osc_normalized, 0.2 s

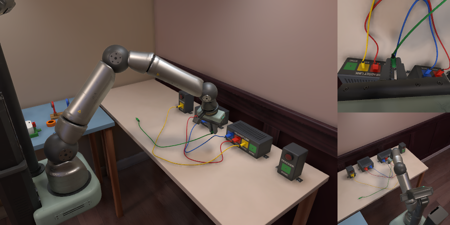R 640 -176 109, 33 10 -94, -27 96 0, 10. Camera -64 -844 698, 50 73 -46, 82 -57 -1

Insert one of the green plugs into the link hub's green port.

[0.090, -0.283, -0.054, 0.000, -0.005, -0.123, 1.00]
